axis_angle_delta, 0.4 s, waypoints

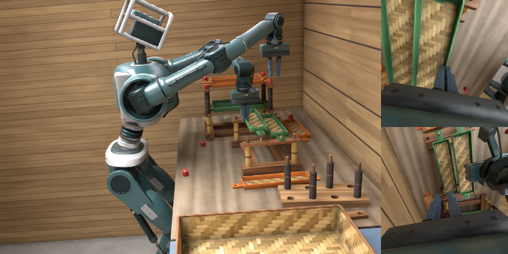R 568 -48 1151, 0 0 -100, -100 -6 0, 18. L 441 -81 978, 0 0 -100, -100 -6 0, 3. Base. Camera 272 -1648 1478, -4 95 -31, 100 1 -8

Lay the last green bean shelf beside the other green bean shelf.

right position: 0.0 0.0 0.0; rotation: -0.89 0.45 -0.01 0.1
left position: 0.1 0.0 -1.8; gripper: 0.0
base: 0.0 0.0 0.0
